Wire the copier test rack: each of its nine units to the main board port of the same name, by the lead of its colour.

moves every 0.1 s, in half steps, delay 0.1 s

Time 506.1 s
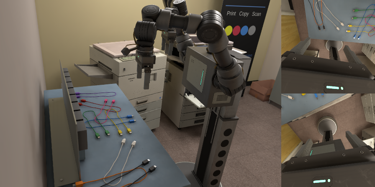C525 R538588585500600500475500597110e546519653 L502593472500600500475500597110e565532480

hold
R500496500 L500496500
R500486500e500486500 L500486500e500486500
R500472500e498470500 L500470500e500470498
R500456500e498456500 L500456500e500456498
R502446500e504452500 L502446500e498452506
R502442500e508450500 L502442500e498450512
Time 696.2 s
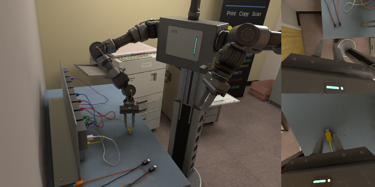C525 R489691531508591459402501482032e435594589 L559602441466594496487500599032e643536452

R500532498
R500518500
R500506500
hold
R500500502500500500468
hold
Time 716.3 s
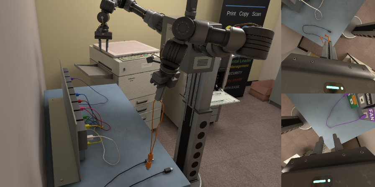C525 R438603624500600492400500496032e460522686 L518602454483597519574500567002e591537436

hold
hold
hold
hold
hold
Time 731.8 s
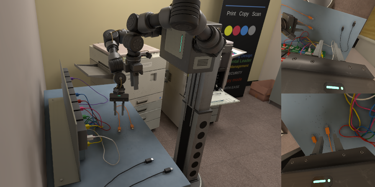C525 R473677538503592461400501492032e452581616 L494609494508600504537500407032e537519459

R498532496498500502500 L515474420
L511480444
L506490474
hold
hold
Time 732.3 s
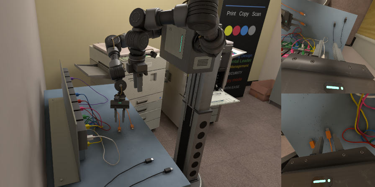C525 R474684535503592460400500492032e455587613 L498602476508600503537500407032e548517453

L500500500
hold
R500510496
R502526492498498500500
R502540490
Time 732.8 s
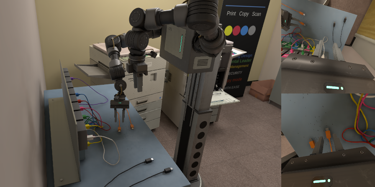C525 R474686535503592460400500492032e456589613 L498602476508600503537500407032e548517453

R500544492496498498500
R500542494
R502536498
R502524498
R500512500
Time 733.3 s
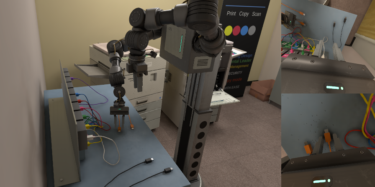C525 R474696533504591458400501491032e459597612 L498602476508600503537500407032e548517453

hold
hold
R500500500500500500468
hold
hold
hold
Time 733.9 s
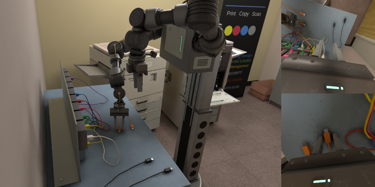C525 R474697533504591458400500491028e460597612 L498602476508600503537500407032e548517453

hold
hold
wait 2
R500474504e488476500
R500444508
R494414514502502502500
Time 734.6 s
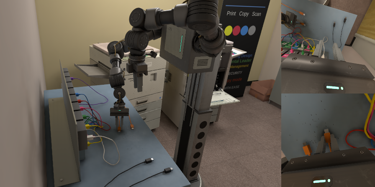C525 R474695533504591458400500491017e459596612 L498603476508600503537500407032e548517453

R492400522504506500500
R485388534508512500500e466412521
R479384546512520500500e468402523
R471384556516526500500e472398524
R465388567518532500500e476402530
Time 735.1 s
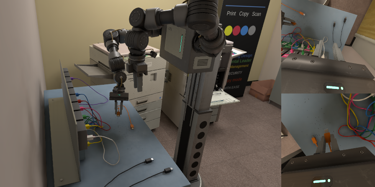C525 R470667542499593463400500501017e449572619 L498602476508600503537500407032e548517453

R459396581516538498500e481408542
R456410595514544498500e483416558 Le502502498
R450430609512550496500e483434576
R448448617508556496500e485450590
R442472625504558498500e488476604
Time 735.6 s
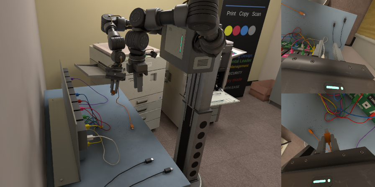C525 R460645564490597476407500536017e445553635 L498602476508600503537500407032e548517453

R434496623500560500500e492494610
R422526611498556502500e496520600
R414550593496552504500e501536590
R407570574494544508500e503552572
R405582556492536510500e509562556
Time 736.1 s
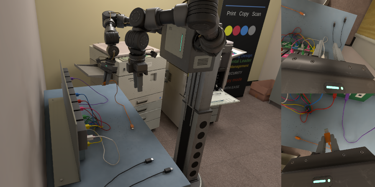C525 R441649591479596482434500575017e444558659 L498603476508600503537500407032e548518453

R405590542494532510500e507566536 Le500492502
R407594534494528510500e508570520 L500500500
R404596528494526512500e508568508
R404592522494524512500e508566494
R406580506496518510500e506556472
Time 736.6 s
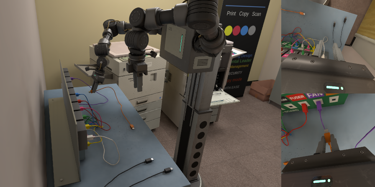C525 R418672601467593484456500590017e446575663 L498603476508600503537500407032e548517453

R412566489496512506500
R430548479
R450528477
R472512482
hold
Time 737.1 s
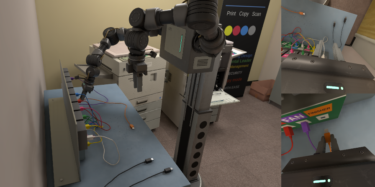C525 R400685598463592485463500593017e447584654 L498603476508600503537500407032e548517453

hold
hold
hold
hold
R484498492500500502500
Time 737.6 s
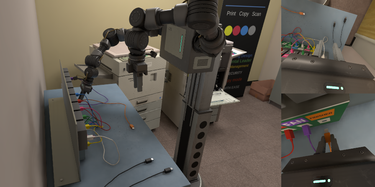C525 R399685598462591485463500593017e447584653 L498602476508600503537500407032e548517453

R468496489
R468496487
R476498490
R480500492
R478498492498500502500
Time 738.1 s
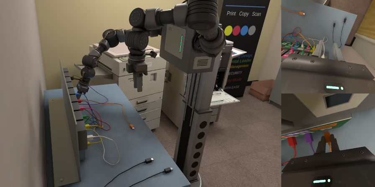C525 R393685596462591485463500593017e447585648 L498602476508600503537500407032e548517453

R476500490498500506500
R472498488498500508500
R474498488
hold
hold
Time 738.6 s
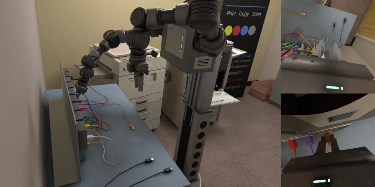C525 R391685595461591485463499593017e448586646 L498602477508600503537500407032e548517453

R484498494
R494498498498502500500e498492498
R504498502500502498500
hold
hold
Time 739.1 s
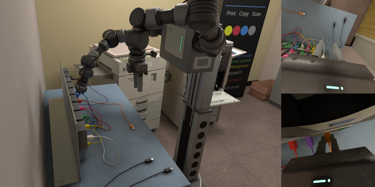C525 R391685595461591485463499593017e447585646 L498602476508600503537500407032e548517453

R504500500
hold
hold
R502498500
hold
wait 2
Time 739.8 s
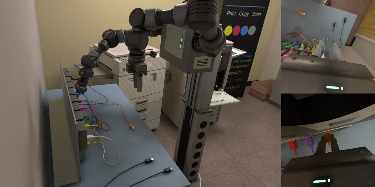C525 R391685595461591485463499593017e447585646 L498602476508600503537500407032e548517453

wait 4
R502498500500500500515
hold
hold
hold
R502496502
R514480506
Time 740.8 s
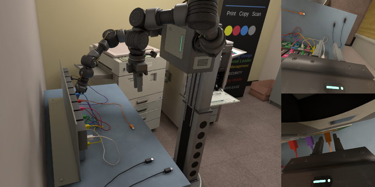C525 R391684595461591485463499593032e447585646 L498602476508600503537500407032e548517453

R530458510500498498500
R550438507500492496500
R566426495502484494500
R584426475506470488500e490438518
R595432456510458484500e490434488
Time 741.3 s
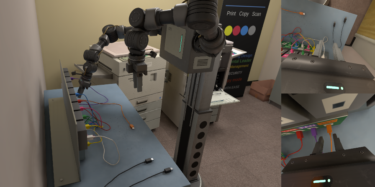C525 R402672595465592483456500590032e445573656 L498602477508600503537500407032e548517453

R603436444514450482500e492438470
R603440440516448482500e495448460
R605442438516446484500e497448448
R607450440514444486500e499452438
R613464440512444490500
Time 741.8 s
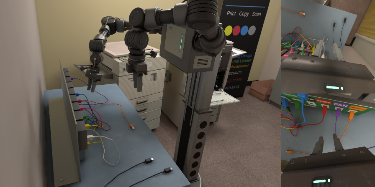C525 R427657581485597483423499564032e444560646 L498603476508600503537500407032e548517453

R613474436510442494500
R615496434504442498500
R611510434498442500500
R611530438492444500500e511524442
R607544440488446500500e511534448
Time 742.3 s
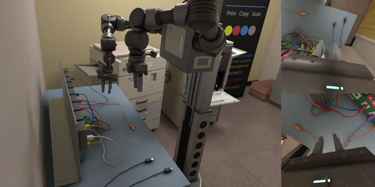C525 R452653567495599483403499524032e445558633 L498603476508600503537500407032e548516453

R603556442482448500500
R601562444480450498500
R601568444478450496500
R595568446478452494500
R583570453482458494500e524574474
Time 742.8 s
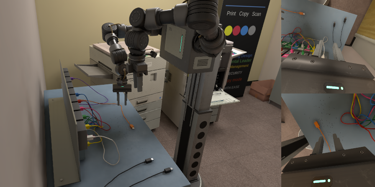C525 R478667553506595470402500479032e448572622 L498602476508600503537500407032e548517453

R567570463486466494500e526566474
R540562477490478496500
R516550492
R502528498
R500510500
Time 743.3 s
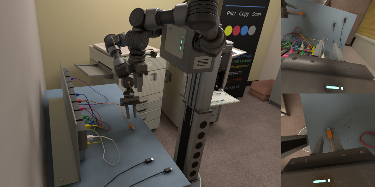C525 R492684544518591463411500455032e454589617 L498603476508600503537500407032e548517453

hold
hold
R500502500
R500516494
R500532490
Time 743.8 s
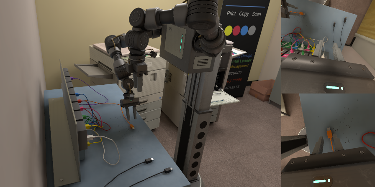C525 R492685544518591463411500455032e455589617 L498602476508600503537500407032e548517453

R500542488
R498542490
R500538494
R500530498
R500518500e506506492
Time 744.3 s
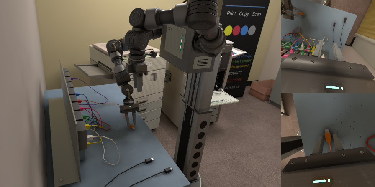C525 R492695542519591463411500455032e458597615 L498602476508600503537500407032e548517453

Re502498492
R500500500
hold
R500500502500500500468
hold
hold
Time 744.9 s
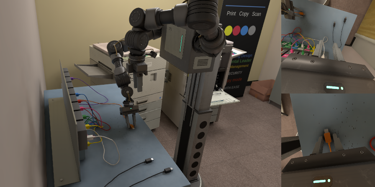C525 R492696542518591463411500455031e458596614 L498602476508600503537500407032e548517453

hold
hold
hold
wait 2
R498474502
R496448504
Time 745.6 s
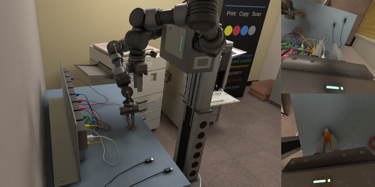C525 R492696542518591463411500455017e458596614 L498602476508600503537500407032e548517453

R488418510502504502500
R480406518506510502500
R458398529510524504500e468414515
R441402539516538504500e470408516
R421408547522550504500e476406514
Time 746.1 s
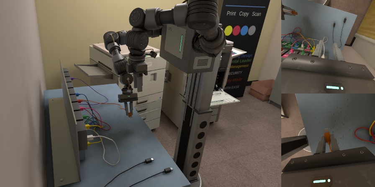C525 R484672548511594466405500469017e450578619 L498602476508600503537500407032e548517453

R411414553524556504500e482410516
R401418558526562502500
R399424560522564500500
R395434562516568498500
R393446562510568498500
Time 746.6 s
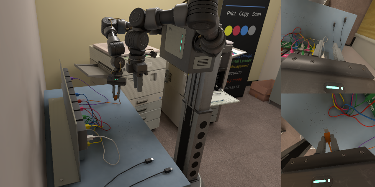C525 R461653561497598482402501521017e446559627 L498602476508600503537500407032e548517453

R389460566502570500500e489468564
R389474566494570504500
R391490564488570510500
R393500562482568516500
R395514558482564520500
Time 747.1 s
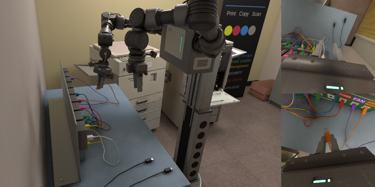C525 R434647577482597483431500572017e444556645 L498602476508600503537500407032e548517453

R391518552484562522500e497522546
R394526530490548518500
R400530506494534514500
R422532489
R448522483498506504500
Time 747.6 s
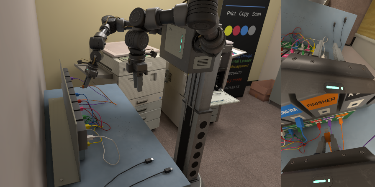C525 R410653584464592485462500592017e444562650 L498602477508600503537500407032e548517453

R474514486
hold
hold
hold
hold
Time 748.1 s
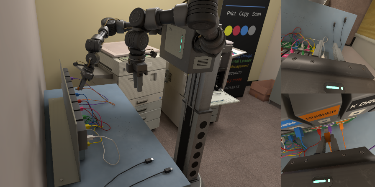C525 R406655582462591485463500593017e444565647 L498602476508600503537500407032e548517453

hold
hold
hold
R484498494
R468496489
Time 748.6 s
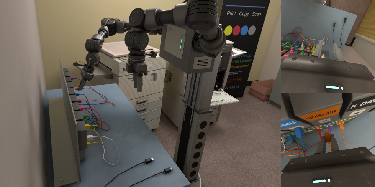C525 R405655582463591485463500593017e444565646 L498602476508600503537500407032e548517453

R466496489
R474498490e502496482
R480500492500500502500e500496484
R480500492
R476500490498500506500
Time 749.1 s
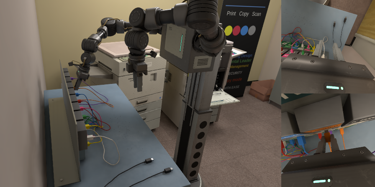C525 R398655580462591485463500593017e444565642 L498603477508600503537500407032e548518453

R472500488498500506500
R472500488
hold
hold
R482500492
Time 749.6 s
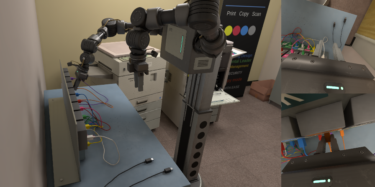C525 R397655579462591485463499593017e444565640 L499602477508600503537500407032e548517453

R492500496498500502500
R500500500500500498500
R502500502
R502500500
hold
hold
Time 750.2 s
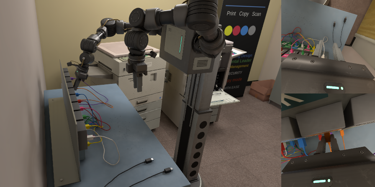C525 R397655579462591485463500593017e444565641 L498603476508600503537500407032e548517453

hold
R502500500500500500515
hold
hold
hold
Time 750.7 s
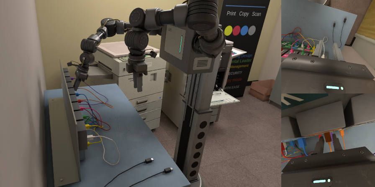C525 R397655579462591485463500593032e444565641 L498602476508600503537500407032e548517453

R508488504 L512506498500498498500
R520468508 L532518489502494498500
R538446517500496500500 L562534481502488496500
R555430531500490500500 L590548471504484492500
R569424547500478498500e503442586 L607556466506482490500
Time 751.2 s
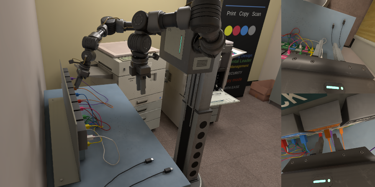C525 R402648581462591485461500592032e444559648 L505607474510599504542500409032e556522447

R579426567500464498500 L615562464506480490500
R581430579502456498500 L613562466504480492500
R577430587502454496500 L615564466504478490500e595556462
R565422587504460496500 L609560468506480490500e596554470
R549410587504466494500 L605558466506480492500e596556478
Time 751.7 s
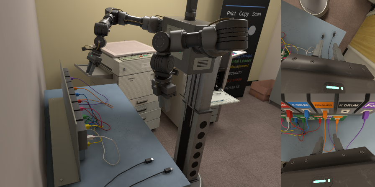C525 R421629599470592474434500575032e449546677 L534623465517598512557500418032e579536437

R531404581504474494500 L588548471506484494500e582552487
R515402574504480494500 L566538477504488494500e562542491
R503416562504488496500 L540522487502494496500
R495436546504494496500
R494464528
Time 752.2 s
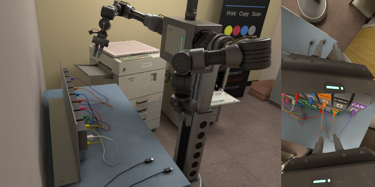C525 R427607617478593472422500562032e459536695 L551632459519597518566500425032e593546435

R496482512502498498500
hold
hold
hold
L502500500 B500500499
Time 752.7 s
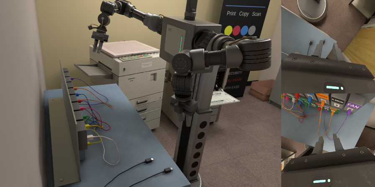C525 R426603619479594473421500562032e460535695 L551632459520597517566500425032e593545435

B500500490
B500500473
R498500504 L496500502 B500500453
B500500440
R498502508 B500500435
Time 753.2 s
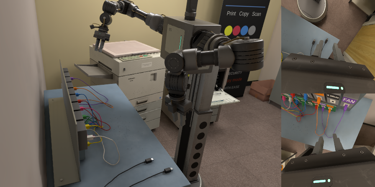C525 R429603632477594476427500568032e472535708 L539633462521597516559500419032e574545434

R500502506 B500500438
B500500448
B500500464
B500500485
R500498492 L504502494
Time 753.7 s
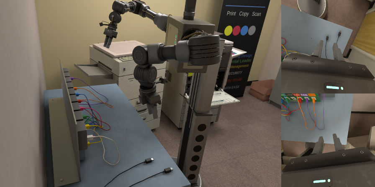C525 R438604660473594479441500580032e491535724 L515632472524597511543500410032e549545437

hold
hold
hold
hold
L500498502
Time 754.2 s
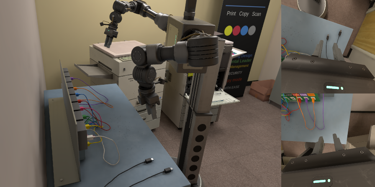C525 R438604659473594480441500580032e491535723 L516632472524597511543500410032e550546437

hold
hold
hold
hold
L500520500502500496500
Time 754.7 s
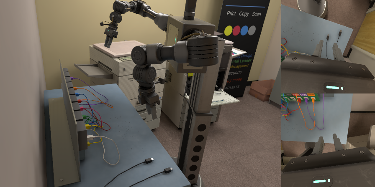C525 R438604659473594480440500580032e491535723 L516632471524597511543500410032e550546437

L500544498504500492500
L498572492506500486500
L496590490508500484500
L496606488510500482500e436556515
L496612490510500480500e432572517
